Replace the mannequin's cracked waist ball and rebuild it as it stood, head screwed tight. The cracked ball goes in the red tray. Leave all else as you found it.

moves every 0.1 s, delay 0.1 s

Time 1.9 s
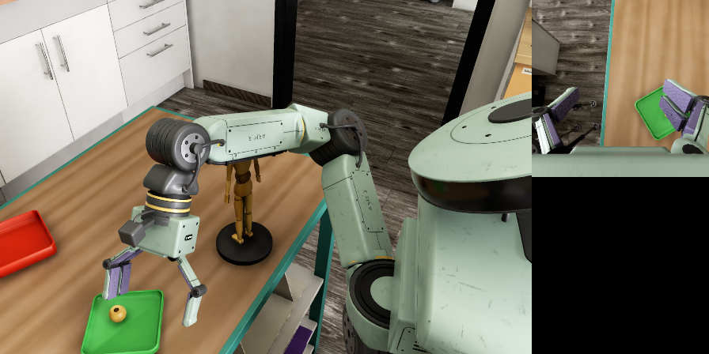C538 R463643350483583447410508542120e539625436

hold
R500497500
R500490500e500491500
R500482500e500482500
R500477500e500477500
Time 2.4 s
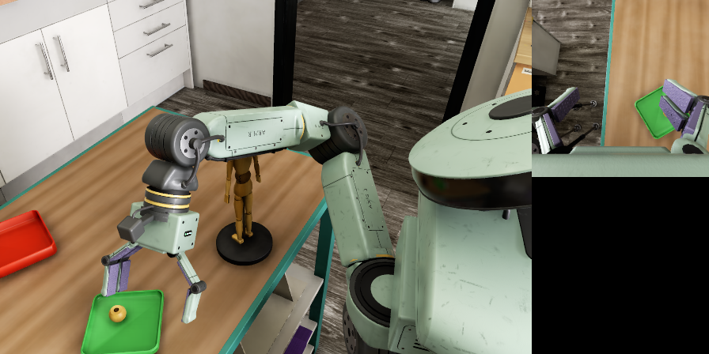C538 R463640350483583447410508542120e539623436

R500476500e500477499
R500478500e500479499
R500484500e500482501
R500492500e500489502
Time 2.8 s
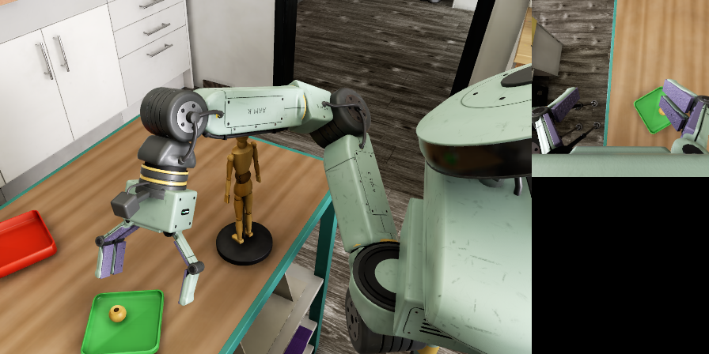C538 R463631350483583447410508542120e539614435

Re500496501
hold
hold
hold
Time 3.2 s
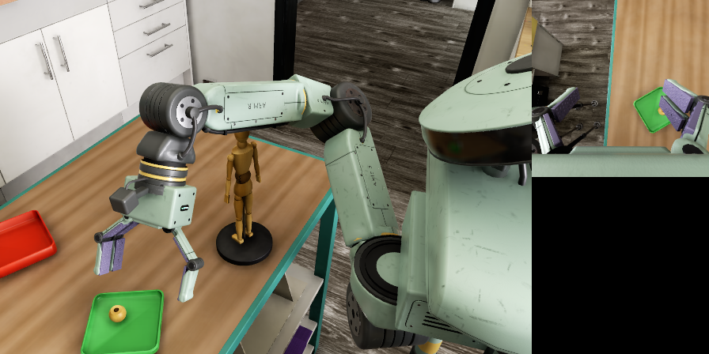C538 R463630350483583447410508542120e539611436

R501500502501504498480e498502501
R501501505502508496500e496503501
R501502508503512494500e497501500
R501502510504515492500e498499499
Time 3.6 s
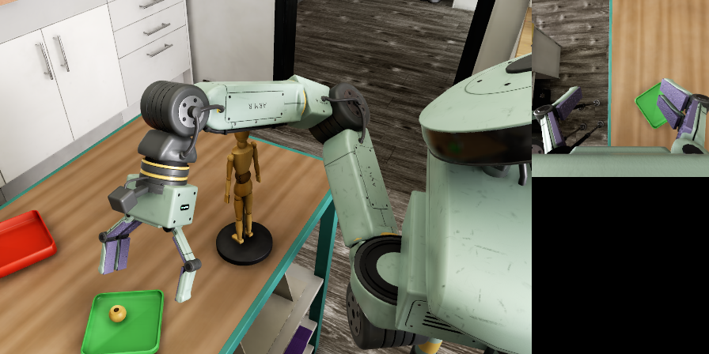C538 R464630351482585450414511550111e539611436

R501501511505516492500e499497498
R502501511505516493500e499497498
R502501511505517494500e500497498
R501501511504517494500e499498498
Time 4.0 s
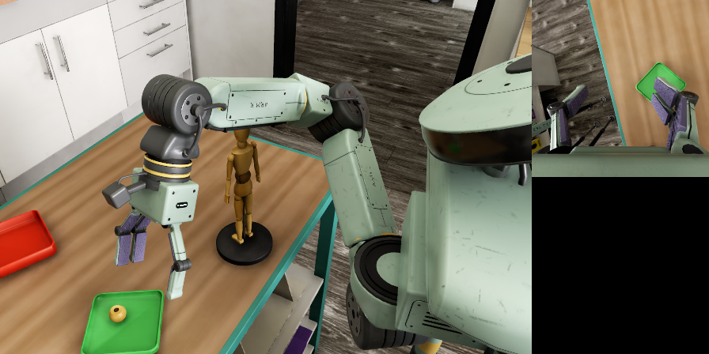C538 R464631357481591462432516572100e538610436

R501500512504517494500e498498498
R501500512504517494500e498498499
R501500512505517495500e498498499
R501500512505518496500e498499499
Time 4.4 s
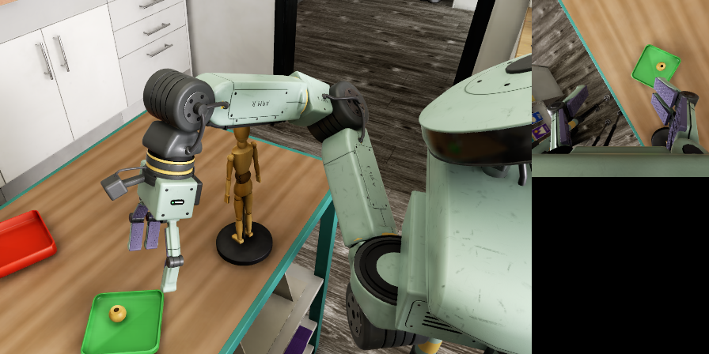C538 R465631361480594471452516586100e538610435

R501500512504517497500e498499499
R501499513504517497500e498499499
R501499514504518497500e497500499
R500499513504518498500e497500499
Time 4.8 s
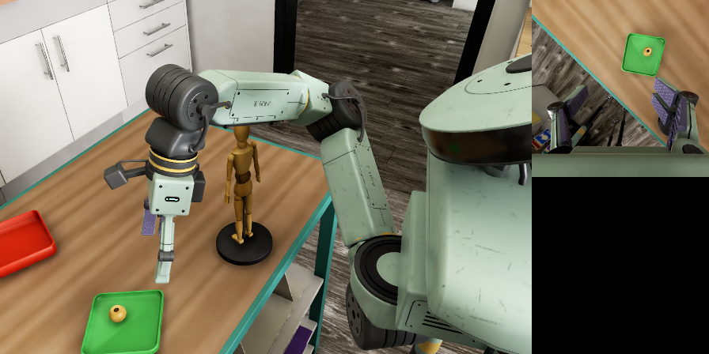C538 R465630368479596484480512597100e537610435

R500499514504518498500e497500499
R501498514504518498500e498499499
R500498514504518499500e503494497
R500497514504518500500e508489495
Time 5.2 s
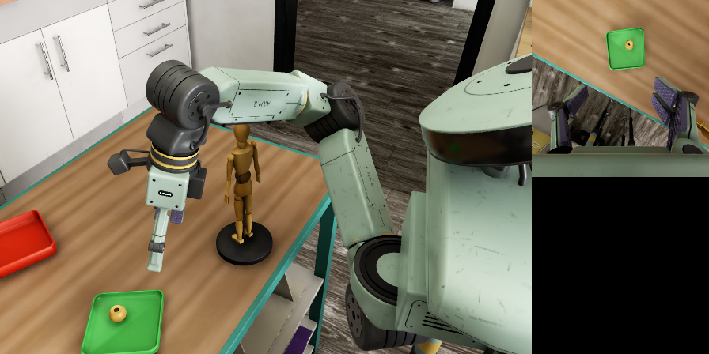C538 R465630374478597496507506600100e536609434

R500497515504518501500e506493497
R501497515504518501500e501498499
R500498515504518501500e504495497
R500497514504518502500e508491495
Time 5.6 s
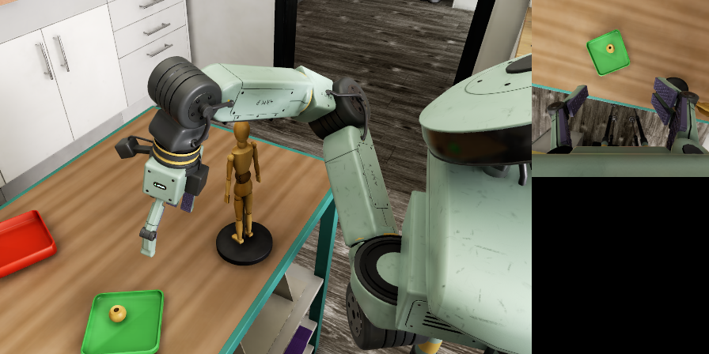C538 R465629379477597506531502595100e538607433

R500496514503516502500e504496498
R500497512503513502500e498502501
R499498509502510502500e498502501
R500499505501506501500
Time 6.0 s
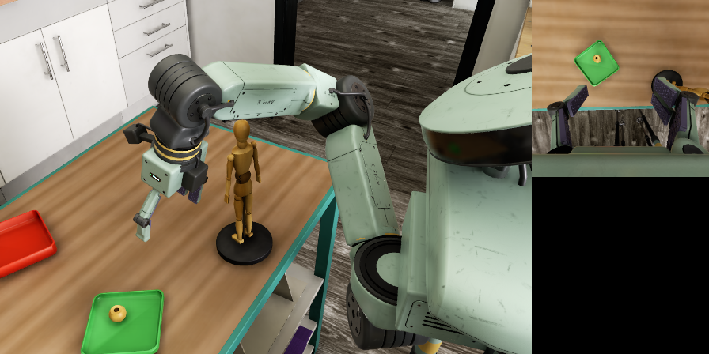C538 R465627385477596515551499586100e539606432

R501499503501503501500
hold
hold
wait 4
R506493492496503500460
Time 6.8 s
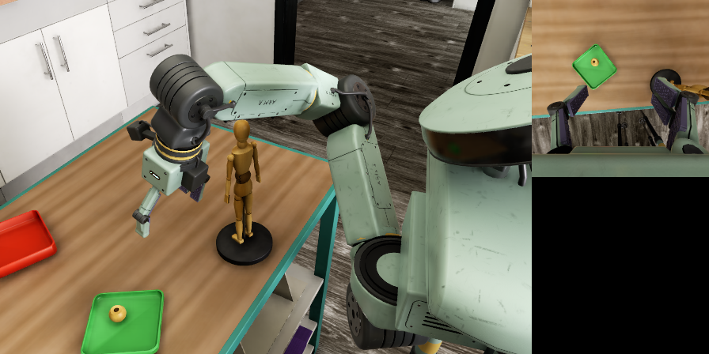C538 R465627386476596517555499584100e540605432

R514486484492506500460e502497499
R521479477489509501460e496502501
R525476472486511501460e497502501
R527474470485512500464e505495497
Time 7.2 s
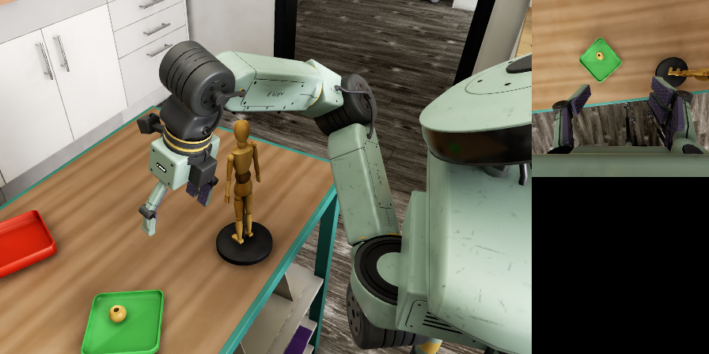C538 R471621380476597510561507579090e540605432

R528474470485513499500e502495497
R528474470485513498500e497498498
R527474469484512498500e499496497
R527473469484512497500e496496496
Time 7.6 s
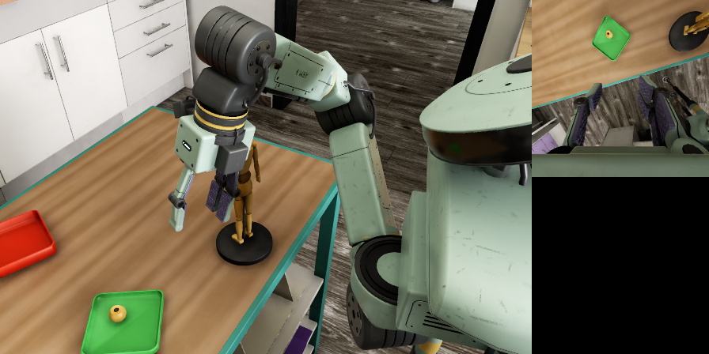C538 R484609365477597490576525560054e540603431

R527473470485512497500e498495496
R525476472486511497500e500494495
R522479476487509497500e495497496
R516485483491506497500e493499498
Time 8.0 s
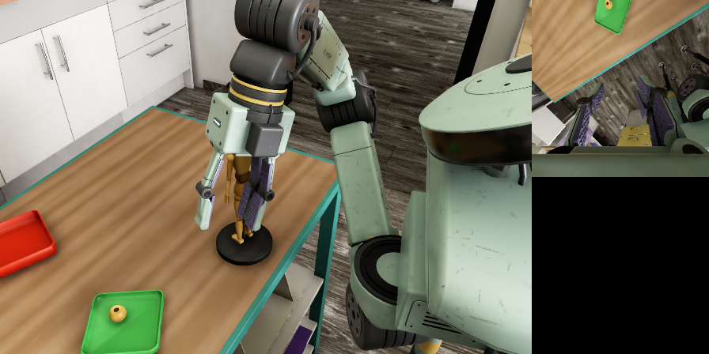C538 R495598353477594474586532540054e539601429

R509490489494504497500
R504495494
hold
hold
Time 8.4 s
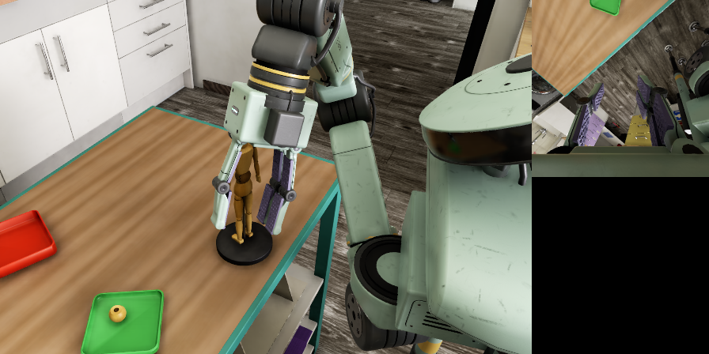C538 R499594349478592468589532533054e539600428

R500501500
hold
Re492504501
Re485506501
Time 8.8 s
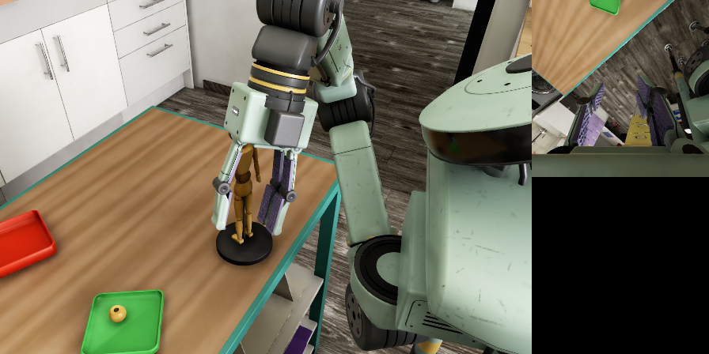C538 R499594349478592468589532533054e538601428

hold
hold
hold
B501500498
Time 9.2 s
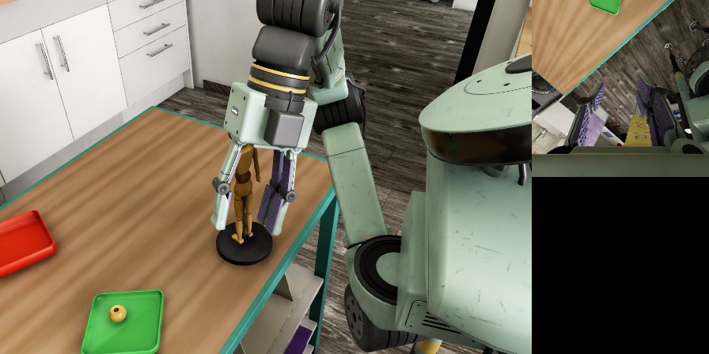C538 R499594349478592468589532533054e535601428

B504497490
B510493476
B517489462
B522485448
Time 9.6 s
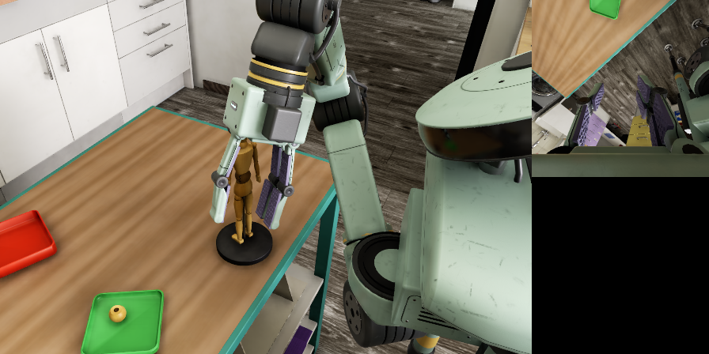C538 R498594356477592469590532529054e538601437

B525483439
B528481433
B529480431
B529479431
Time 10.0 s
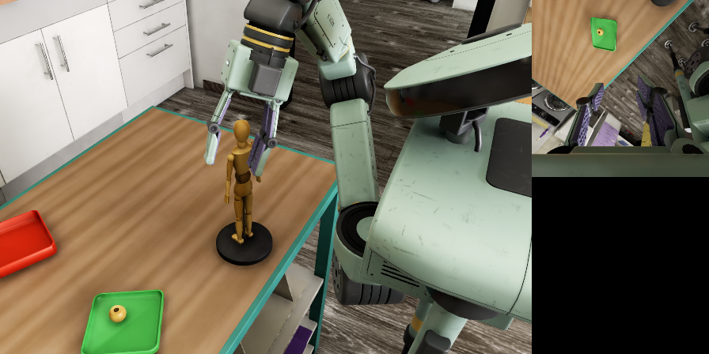C538 R494594383472592473594532514054e545601454

B527481436
B523484443
B519487454
B513491468
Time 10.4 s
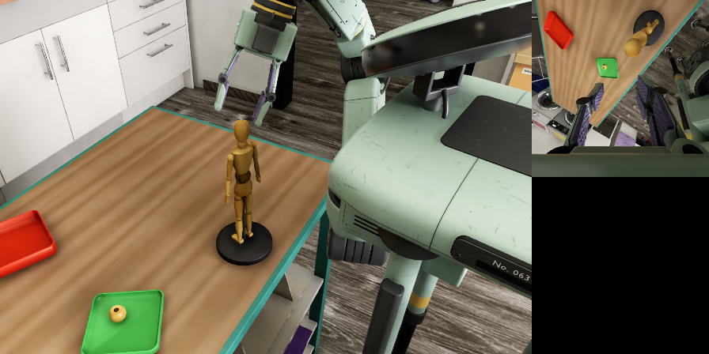C538 R495594419467592479594532494054e562602479

B507496484
hold
hold
hold
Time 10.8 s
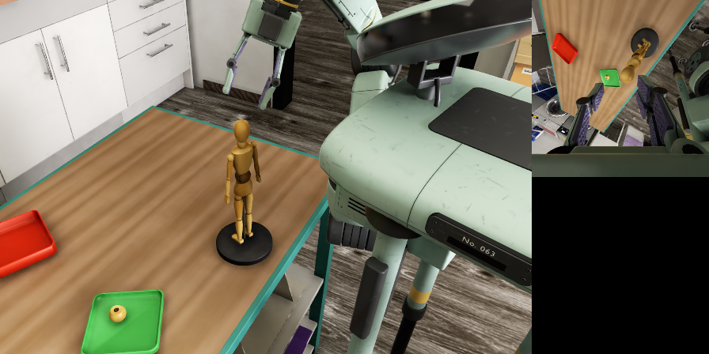C538 R496594426466592481594532490054e564601481

hold
hold
hold
R500503500499503499500
R499506499498507497500
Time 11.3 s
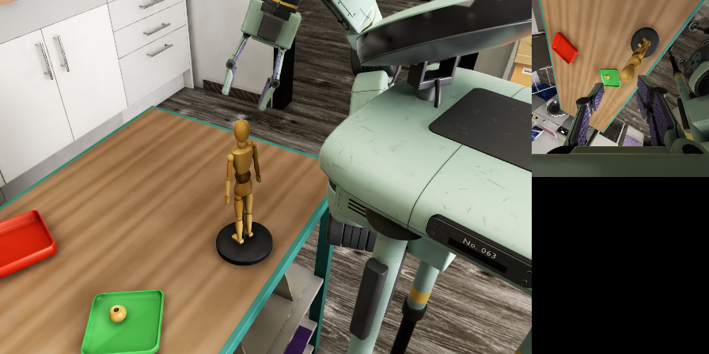C538 R496594426466592481594532489054e565601481

R499508499498511495500
R499510499498514495500
R499510499497513496500e504498497
R500508499497510496500e498501501
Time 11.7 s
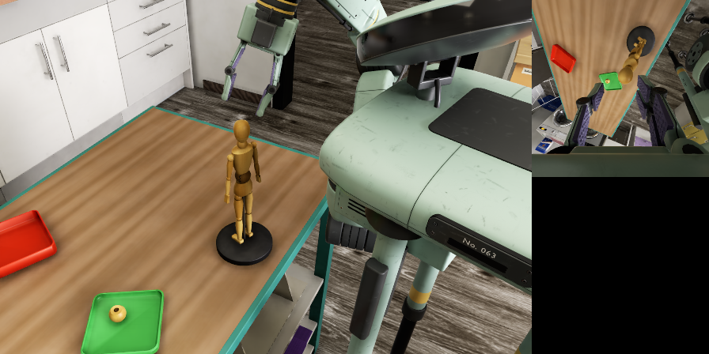C538 R496598426469594483593526475054e568600479

R499506500498507497500e497500501
R499503499499505498500e498499500
R500501499
hold
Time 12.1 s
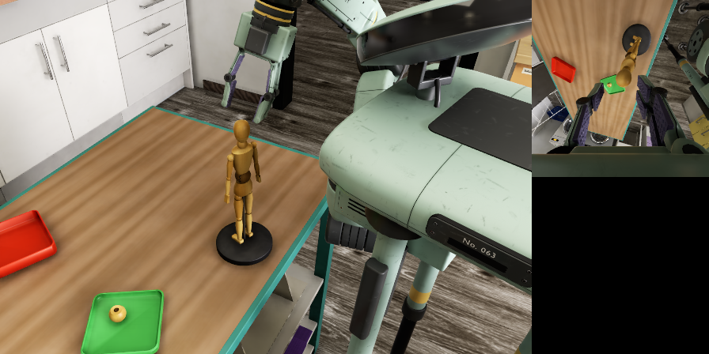C538 R496600425471594484591521463054e567600480

hold
hold
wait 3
R499507500502500497500e490500502
R498514499505500493486e479500505
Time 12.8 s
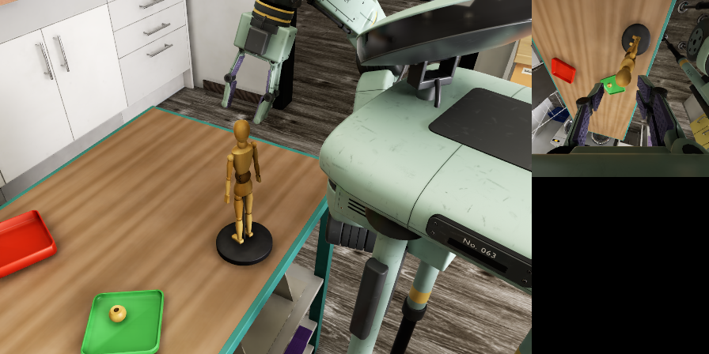C538 R496601425472595484590521463054e567600480

R497520498506500490500e472500505
R497523498507500488500e470500504
R497523498506500489500e473501503
R498520499505500490500e478501501
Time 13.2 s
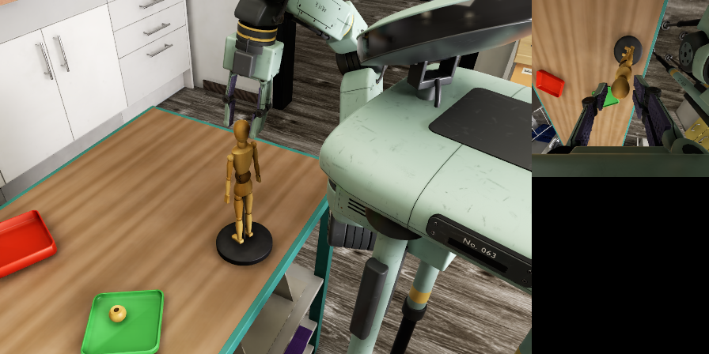C538 R494611425489599494593508464040e554600482

R499517500504501492500e484501501
R500513500504500494500e488500500
R500509499503500496500e491500500
R499506499502500497500
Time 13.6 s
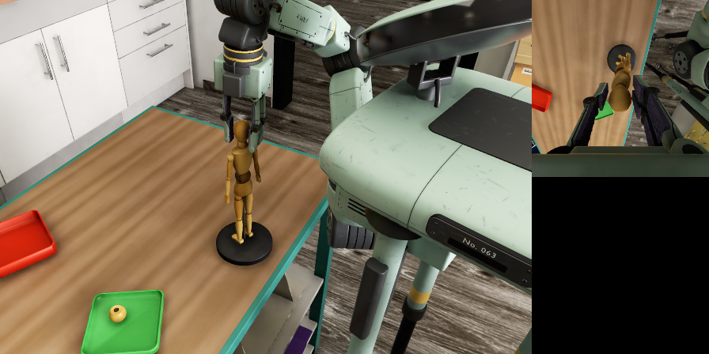C538 R494616424498600499593502464040e549601482

hold
hold
R500500500500500500479
hold
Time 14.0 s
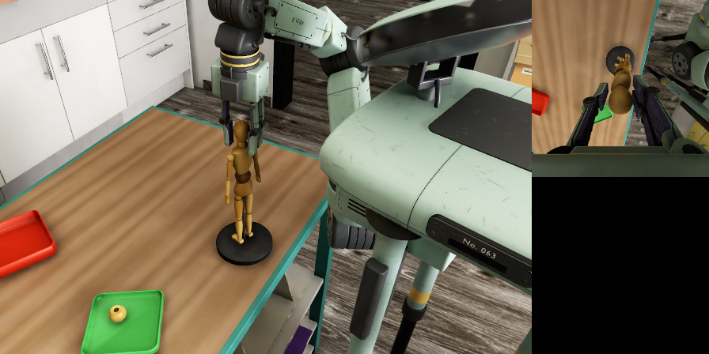C538 R494617424500600501593500464040e547600482

hold
hold
hold
hold
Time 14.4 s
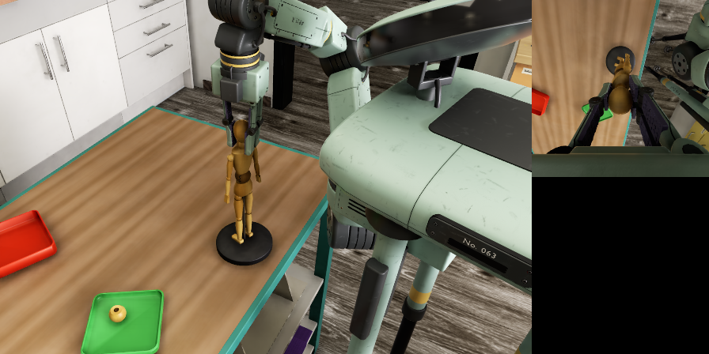C538 R494617424500600501593500464027e547600482

hold
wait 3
R500503501
R500506501499499500500
R500507501500491500500
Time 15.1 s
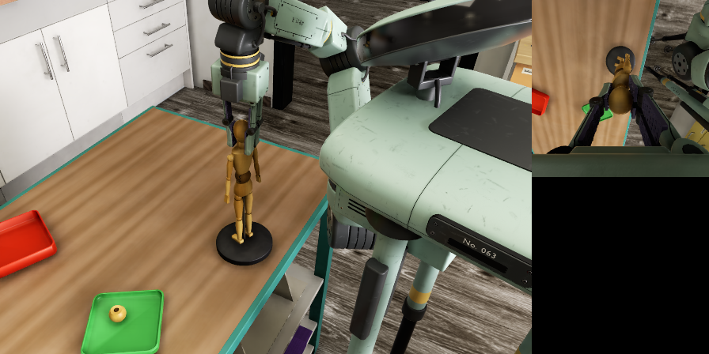C538 R494617424500600501593500464027e548600482

R500507501500479500500e492508506
R500507500500464499500e496506504
R500507500500452499500e499504502
R500507501500448500500e501503502
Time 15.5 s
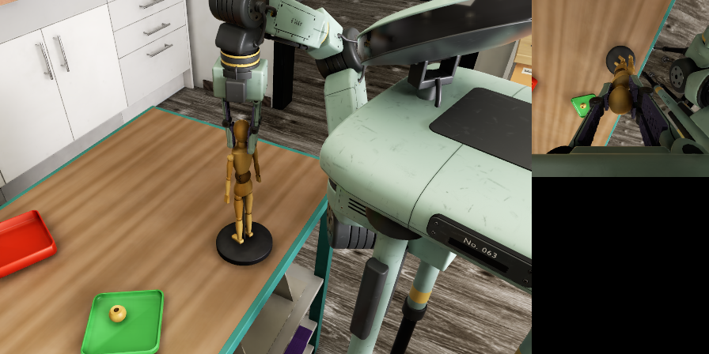C538 R494618424500600500600500502027e545602483

R500506501500446500500e502502502
R500506501500446500500e501502501
R500506501500446500500e501502501
R500506501501447500500e501501501
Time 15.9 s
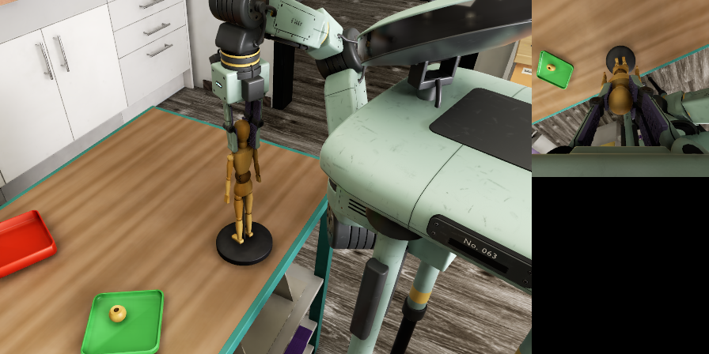C538 R494617424500600500569500572027e545602483

R500506501501446500500e501501501
R500505501500446500500e501501501
R500505501500446499500e501501501
R500505501501446500500e501501500
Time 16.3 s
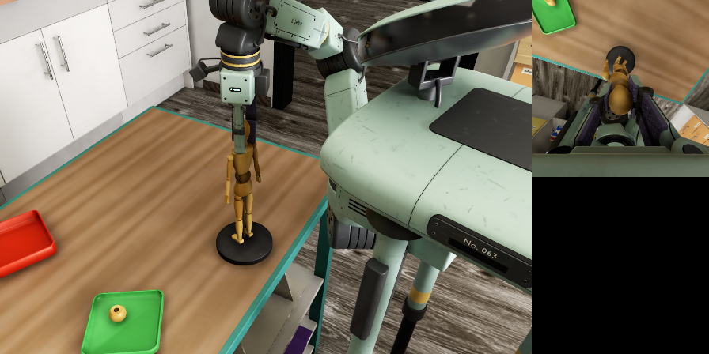C538 R494617424500600500496500600027e546602483

R500505501501447500500e501501500
R500504501500446500500e502500500
R500504501500446500500e502500501
R500504501501447500500e501501501
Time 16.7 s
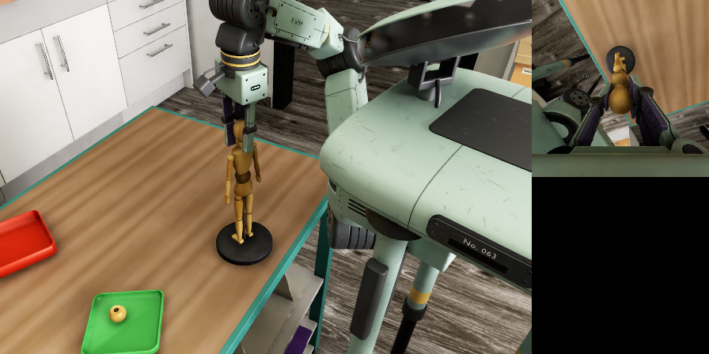C538 R494617424500600500426500568027e546602483

R500504501501446500500e501501500
R500503501500447500500e501500500
R500503501500447500500e501500501
R500503501500446500500e501500500
